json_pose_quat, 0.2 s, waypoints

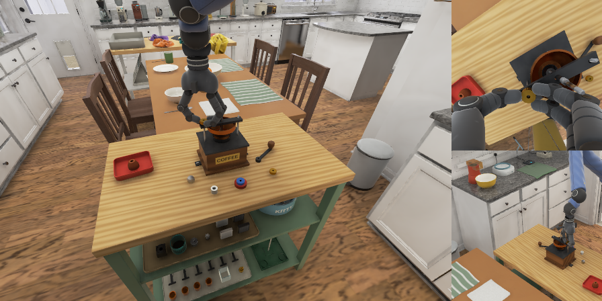R 745 44 173, -1 0 -100, -28 -96 0, 16, tips 0 -20 159, 15 18 160, -15 19 160. Base. Head -3 38. Camera 142 -6 526, 79 -3 -62, -4 -100 0
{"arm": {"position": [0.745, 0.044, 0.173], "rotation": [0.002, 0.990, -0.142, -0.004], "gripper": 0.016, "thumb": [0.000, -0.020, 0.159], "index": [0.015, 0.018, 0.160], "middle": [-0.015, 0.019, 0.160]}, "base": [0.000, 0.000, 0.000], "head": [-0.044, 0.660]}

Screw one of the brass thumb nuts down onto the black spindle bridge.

{"arm": {"position": [0.745, 0.044, 0.172], "rotation": [0.001, 0.986, -0.164, 0.000], "gripper": 0.000, "thumb": [0.000, -0.016, 0.156], "index": [0.015, 0.015, 0.158], "middle": [-0.015, 0.016, 0.158]}, "head": [-0.041, 0.661]}
